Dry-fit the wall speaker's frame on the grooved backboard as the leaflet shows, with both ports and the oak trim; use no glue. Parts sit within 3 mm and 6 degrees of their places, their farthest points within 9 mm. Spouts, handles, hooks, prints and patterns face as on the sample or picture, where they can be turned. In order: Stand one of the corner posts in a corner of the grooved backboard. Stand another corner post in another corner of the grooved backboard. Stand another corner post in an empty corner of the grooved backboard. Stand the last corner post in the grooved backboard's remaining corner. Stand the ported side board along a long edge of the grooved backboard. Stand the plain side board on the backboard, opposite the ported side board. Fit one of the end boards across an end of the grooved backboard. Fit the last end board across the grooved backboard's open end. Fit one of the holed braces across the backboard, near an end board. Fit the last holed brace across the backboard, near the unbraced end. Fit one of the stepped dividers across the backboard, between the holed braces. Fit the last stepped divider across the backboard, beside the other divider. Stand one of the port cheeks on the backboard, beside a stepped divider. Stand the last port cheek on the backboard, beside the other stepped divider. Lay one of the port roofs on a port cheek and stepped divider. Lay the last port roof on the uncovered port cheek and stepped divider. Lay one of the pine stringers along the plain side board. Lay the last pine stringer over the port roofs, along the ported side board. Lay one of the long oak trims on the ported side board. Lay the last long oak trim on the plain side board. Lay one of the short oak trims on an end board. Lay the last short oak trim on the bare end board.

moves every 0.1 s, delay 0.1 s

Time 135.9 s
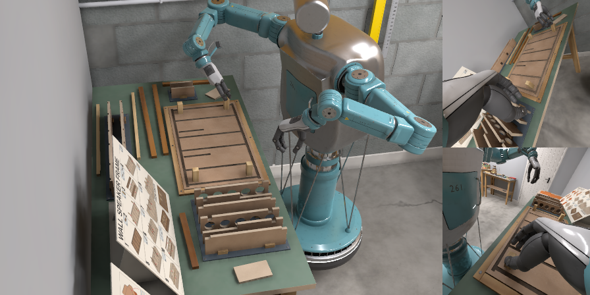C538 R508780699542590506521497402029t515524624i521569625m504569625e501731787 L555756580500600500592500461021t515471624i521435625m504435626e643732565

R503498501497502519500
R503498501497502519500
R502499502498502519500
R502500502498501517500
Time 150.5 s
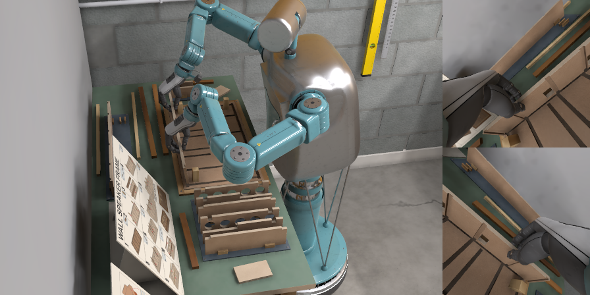C538 R457777670511599503402512483003t515538624i522555626m503556625e487712744 L467778610511599503598489517003t515463624i522445625m504445625e514743546

hold
hold
R500503500 L500504500
R500506500 L500507500
R500508500i497475487m502488494 L500508500
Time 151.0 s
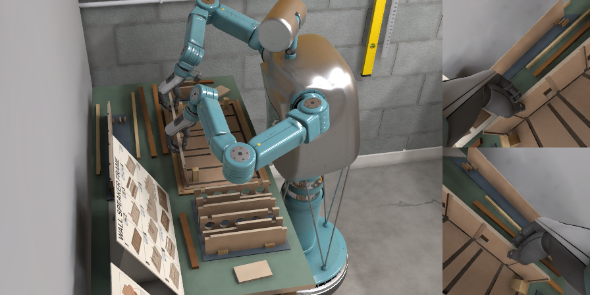C538 R457778670511599503402512483003t515538624i522555626m503556625e487713744 L467779610511599503598489517003t515463624i522445625m504445625e514744546

R499508500 L500507500
R498505499 L499505499
R497502499 L498502499
R500500500500499504500 L500501500499499503500
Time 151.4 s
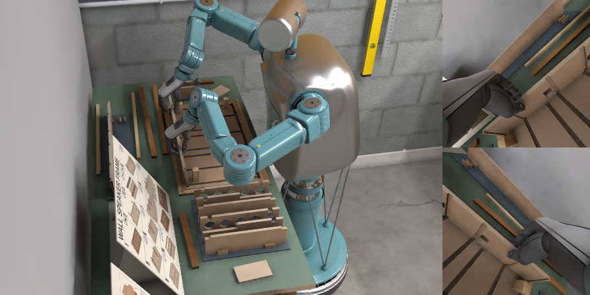C538 R456780670511599503402512483003t515538624i521555626m505556625e486714744 L467781610511599503598489517002t515463624i522445625m504445625e514745546

R505500501499499507500 L504500501499499507500
R508501500498500509500 L508500499499500509500
R508501498498500508500 L508501497499500509500
R505502497498500505500 L505502497498500506500
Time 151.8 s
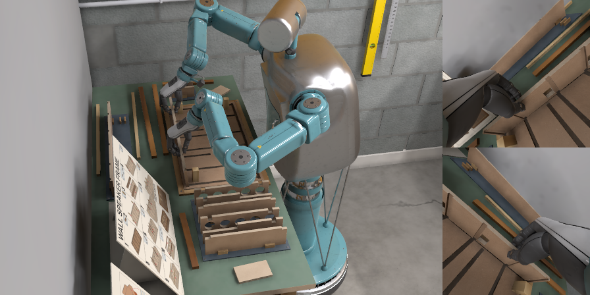C538 R458781670502600502402502482003t515538624i521555626m505556625e487715745 L469782610501600502599498517002t515463624i522445625m504445625e516746544

R503503499 L502502499
R501504500499500501500 L501502500
R500504501 L500502500499500500500
R500503501 L500502501
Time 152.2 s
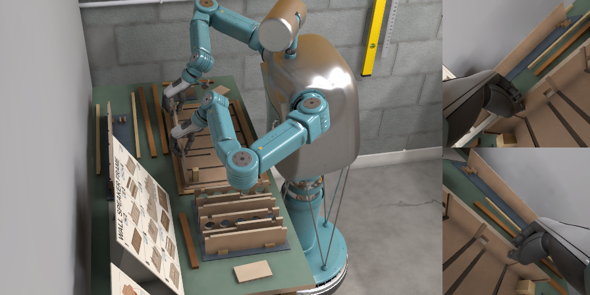C538 R459782669498600500402498482003t515538624i521555626m505556625e487716745 L469782609497600501598502517002t515463624i522445625m504445625e516747544

R500503501 L500502501
hold
R500502501
hold
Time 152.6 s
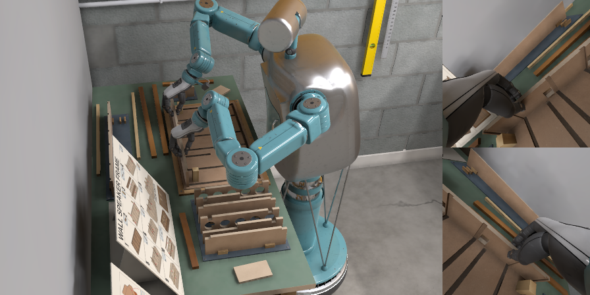C538 R459782669498600499402498482003t515538624i521555626m505556625e487717746 L469782609497600500598503517002t515463624i522445625m504445625e516747544

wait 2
R500503501500500499500 L500503501500500499500
R499505501 L499505500
R499506501 L499506500
R499506501e499500497 L500507500500500499500
R500506501e499499498 Le500501499
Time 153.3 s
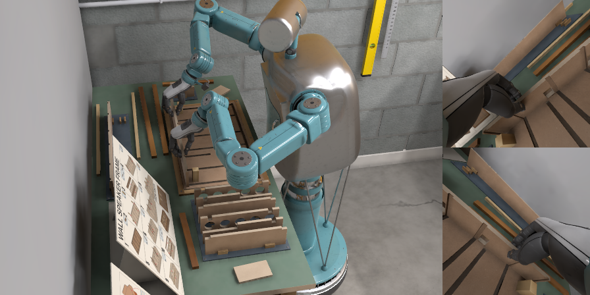C538 R459783669498600499402498482003t515538624i521555625m505556625e487717746 L469783609498600500598502517002t515463624i522445625m504445625e516747544

hold
hold
hold
Rt506535482i498476488m500489495
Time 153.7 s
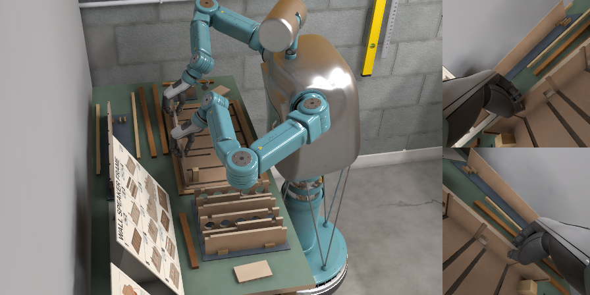C538 R459783669498600499402498482003t515538624i522555626m505556625e487716745 L469783609498600500598502517002t515463624i522445625m504445625e516747544

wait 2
R500502500 L499502500
R499500500t504527488i498481491m500492496 L499501500t504474489i498518492m501511495
Rt501510497i499493498m500497499 L499500500t501491497i499506498m500504498
Rt500499500i502500500m500501500 Lt500501500i500499500m500499500
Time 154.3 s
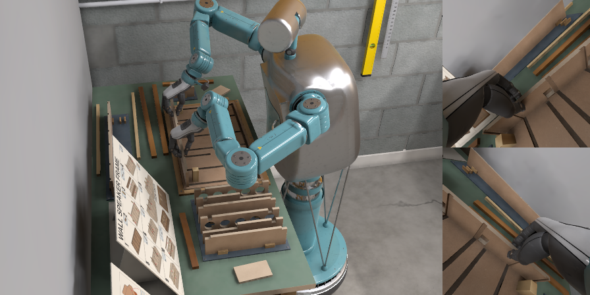C538 R458783669498600499402498482004t515537624i517556625m504556625e487716745 L469783609498600500598502517003t515463624i522445625m504445625e515747544

Ri505501500 L500501500t500501500i500499500m500499500
Rt500499500i501502500m500502500 Lt500501500i500498500m500498500
Rt500498500i501502500m500502500 Lt500501500i500498500m500498500
Rt500495500i501506500m500506500 Lt500505500i500494500m500494500
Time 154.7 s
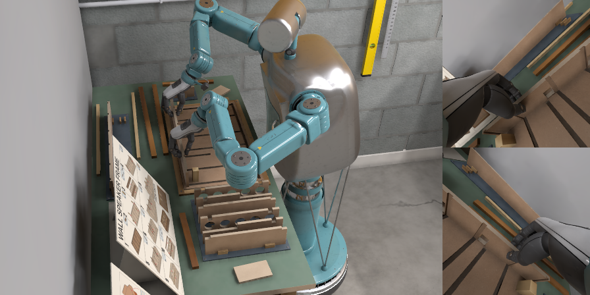C538 R458783670498600500402498482009t515535625i522558626m504559625e487716746 L469783609498600500598502517008t515466625i522442625m504442625e516747544

Rt500494500i500505500 Lt500506500i500494500
Rt500496500m500503500 Lt500503500i500496500
hold
hold
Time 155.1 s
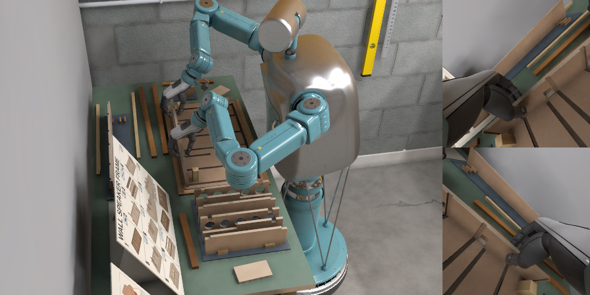C538 R458783670498600499402498482018t515530625i522563626m504563625e487716746 L469783609498600500598502517018t515470625i522437625m504437626e516747544

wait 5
R500492500 L500491500
R498484499i499501500m500501500 L499481500
R488479498 L492469499
R474480496 L482464497t500501500i499499500m500499500
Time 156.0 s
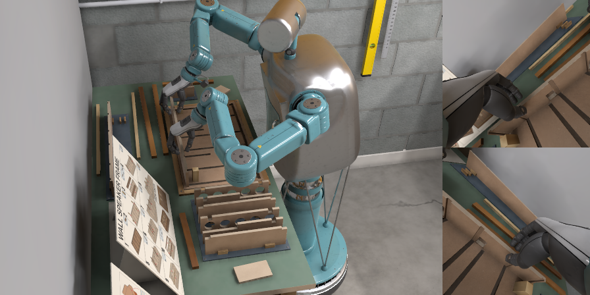C538 R457778669498600500402498482019t515530625i521564626m504564625e488714746 L468776609498600500598502517018t515470625i522437625m504437626e514743545

R461486493e497494491 L466473494
R453493491e492498484 L453487492i500499500
R450496491500500500500e490501481 L447497490
R449497491 L446500490500500500500e490495514
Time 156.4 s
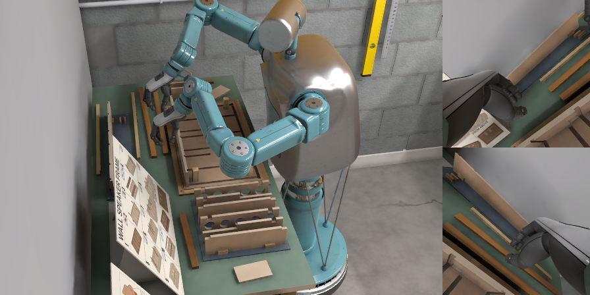C538 R441774666499600500402499482020t515530625i521564626m504564625e486713742 L453768607499600500598501517020t515471625i521436625m504436626e512739547

R449498491500500500500 L446501490
R449497491 L445500490
R450498491 L446502490
R449498491 L446502490500500501500
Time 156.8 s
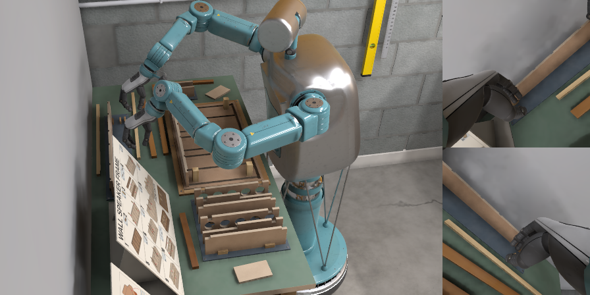C538 R418772662500600500402500482020t515530625i521564626m504564625e481716729 L428769602500600500598500518020t515471625i521436625m504436626e505737558

R451499491 L448505491
R456500492 L454510492500500501500
R470507495 L470516495
R486513498 L487519498
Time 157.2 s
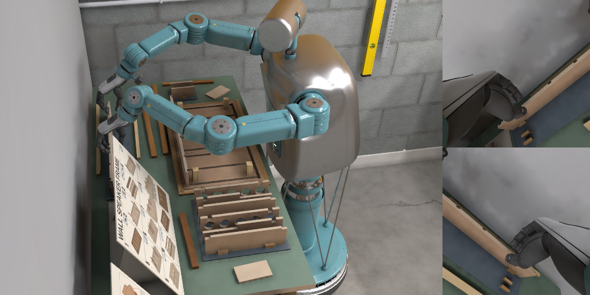C538 R400773659500600500402500482020t515530625i521564626m504564625e477722715 L411772599500600500598500517020t515471625i521436625m504436626e500736572

R496511499 L496514499
hold
hold
hold
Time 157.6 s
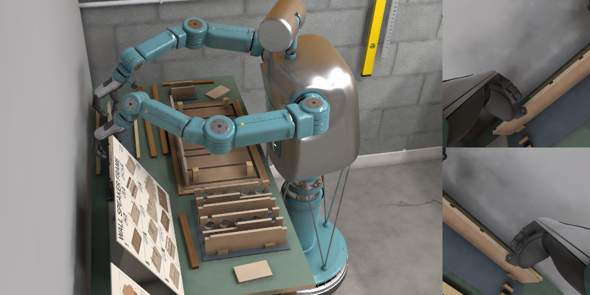C538 R399775659499600500402499482020t515530625i521564626m504564625e477724714 L410775599499600500598501517020t515471625i521436625m504436626e500738572

hold
R500508501e500499500 L500508500
R500515501 L500515501
R500519500 L500519501e501506498
R500518500 L500516500500500501500
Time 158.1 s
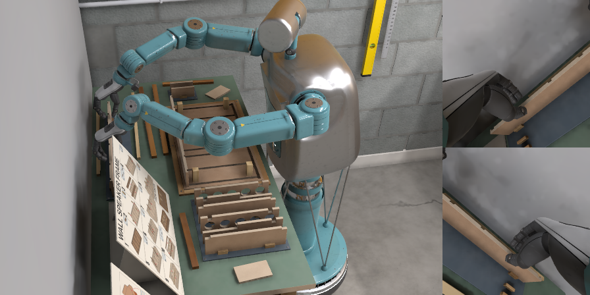C538 R399778659499600500402499482020t515530625i521564626m504564625e477724714 L410779599499600500598501517020t515471625i521436625m504436626e500740572

R500511500 L500510500
L500504500
hold
Rt500504500i500495500m500497500 Lt500496500i500503500m500503500
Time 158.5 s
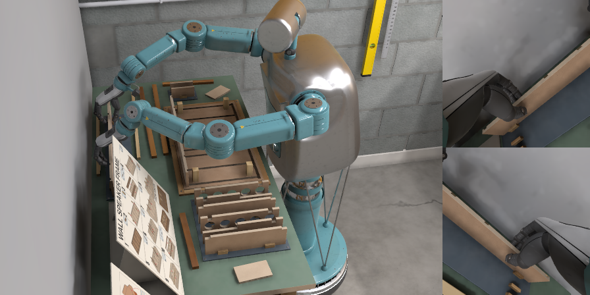C538 R399783659499600500402499482020t515530625i521564626m504564625e476726714 L410783599498600500598501517020t515471625i521436625m504436626e500741571

Rt500506500i500493500m500495500 Lt500494500i500505500m500506500
Rt500506500i500493500m500495500 Lt500494500i500505500
Rt500506500i500492499m500495500 Lt500494500i500505500m500506500
Rt500505500i500492499m500495500 Lt500495500i500505500m500506500
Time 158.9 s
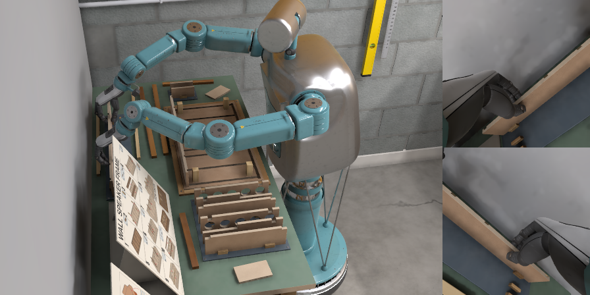C538 R399783659499600500402499482007t515536625i521557626m504559625e476726714 L410783599499600500598501517008t515465625i521441626m504442626e500741571

Rt500500499i500498499m500495500 Lt500500499i500506500m500506500
Rm500494500 Lt500498499i500503500m500502499
Rt501517495i499489496m500496498 Lt502483495i499508497m500505497
Rt503530488i499481492m500494495 Lt504469487i498514493m501508495
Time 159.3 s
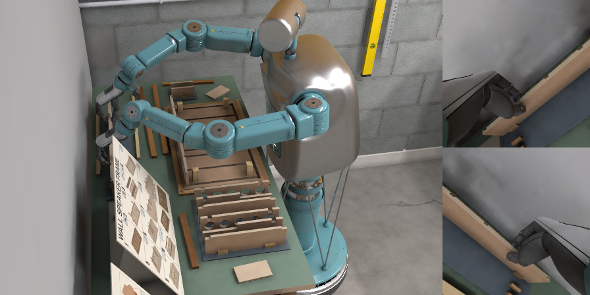C538 R399783659499600500402499482005t515535625i521555626m504555626e476726714 L410783599499600500598501517005t515465625i521445626m504445626e500741571

Rt505539481i498475488m500490493 Lt505461480i498521488m501512493
Rt504537481m501489493 Lt505464481m501513493
Rm501489495 Li499522489m501514493
Ri496474487 Lt505465482
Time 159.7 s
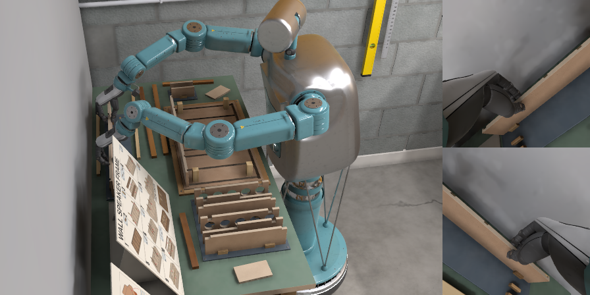C538 R399783659499600500402499482003t516538625i522555626m505556625e476726714 L410783599499600500598501517002t515462624i521445625m504444626e500741571

hold
hold
hold
R500490500 L500490500
R500478500 L500478500
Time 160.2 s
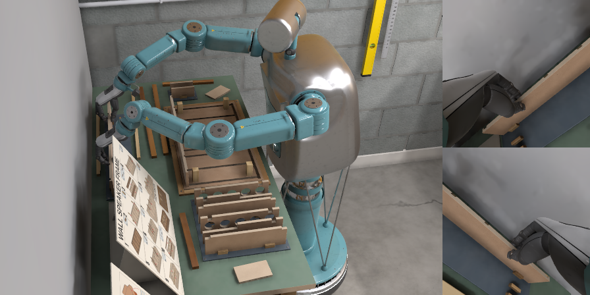C538 R399783659499600500402499482003t515538625i521555626m504556625e476726714 L410783599499600500598501517002t516462624i522445625m506444626e500741571

R500461500 L500462500
R501450500 L500451500
R501444500 L500444500
R501446500e506476492 L500445500
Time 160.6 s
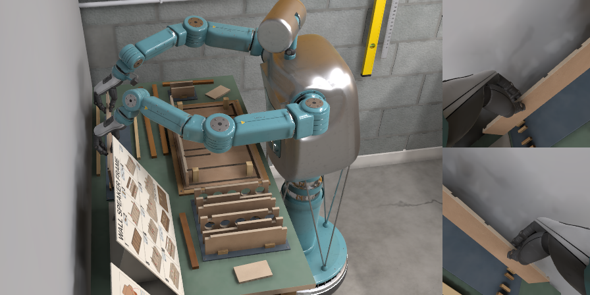C538 R399766659499600500402499482003t515538625i521555626m504555625e478718713 L409767599499600500598501518002t516462624i522445625m506444626e499731574

R500457500e505481490 L500456500
R500470500e503486490 L500470500
R500485500 L500485500
hold
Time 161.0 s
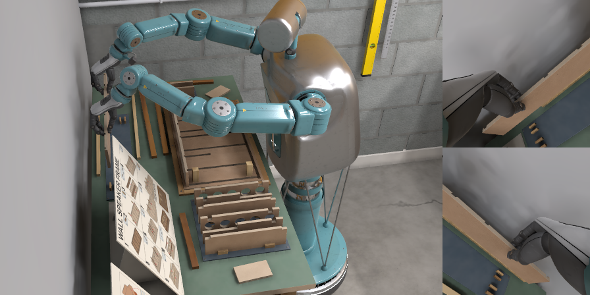C538 R399750659499600500402499482003t515538625i521555626m504555625e479712710 L409750599499600500598501518002t516462624i522445625m506444626e499723578

hold
hold
hold
B497501498
B490506492
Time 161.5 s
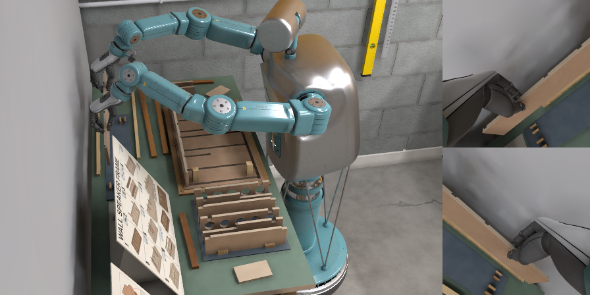C538 R399750659499600500402499483003t515538625i521555626m504555625e480712710 L410750599499600500598501517002t516462624i522445625m506444626e500723578

B480514484
B470522476
B462529469
B456534464
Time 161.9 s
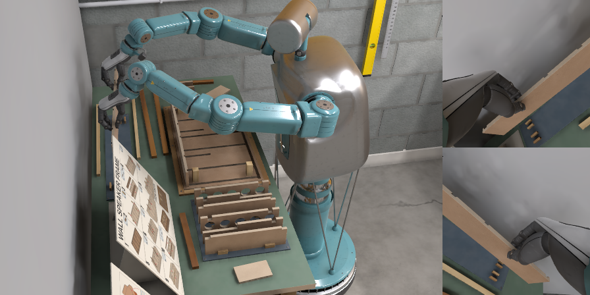C538 R413750665499600500401499489003t515538625i521555626m504555625e497712710 L419750605499600500599501511002t516462624i522445625m506444626e508723577

B452537460
B450538458
B451537459
B453535461
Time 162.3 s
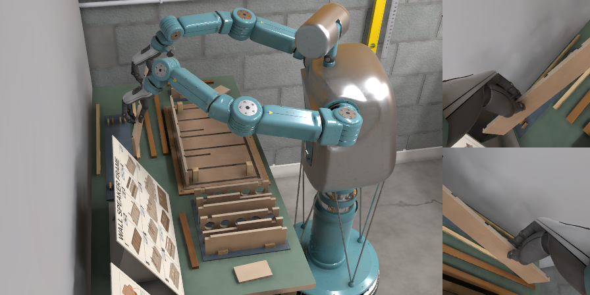C538 R440750674499600500400499502003t515538625i521555626m504555625e528712708 L438750613499600500600501498002t516462624i522445625m506444626e522723575

B458532465
Rt506536481m501489493 B465527470
B473520477
B482513486
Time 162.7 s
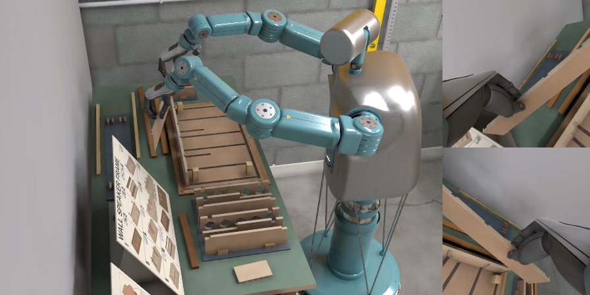C538 R458749677499600500401499510003t515538625i521555626m505555625e547712705 L452750617498600500599502490002t516462624i522445625m506444626e531723572

B492506494
hold
hold
hold
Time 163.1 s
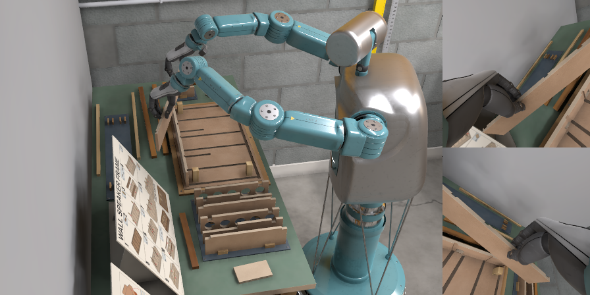C538 R462750678499600500401499512003t515538624i521555626m506556624e554712703 L454750617499600500599501488002t516462624i522445625m506444626e534723571

hold
hold
hold
R507501501500499501500 L509500500500499501500
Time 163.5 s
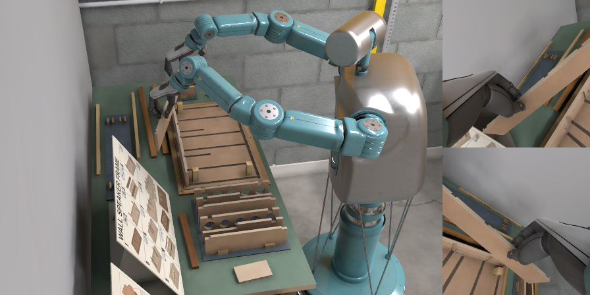C538 R462750678499600500401499512003t515538624i521555626m506556624e553712703 L454750617499600500599501488002t516462624i522445625m506444626e534723571

R516501501500497501500 L521500500500498501500
R528502501500496502500 L537501501500496502500
R536503502500495503500 L548502501500495502500
R542505502499494503500 L555504501499494503500
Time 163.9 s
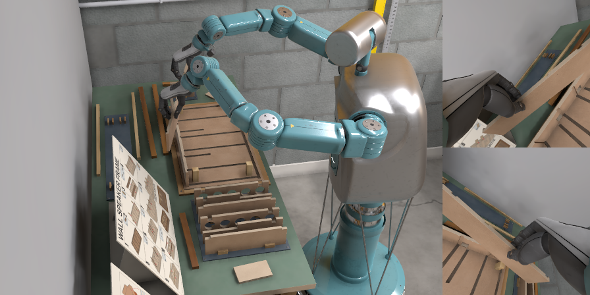C538 R472751679496600500400496507003t515538624i521555626m506556624e560710717 L467751618496600500600504493002t516462624i522445625m506444626e533727558

R545505502499493503500e528496540 L558504501499493503500e502505477
R545505502499493503500e528497536 L558504501499493503500e502502483
R545505502500493502500e528500532 L558504502500493502500e502499490
R544505502500493502500t507536482i498473486m499489495e527503529 L558503502500494502500e502490495
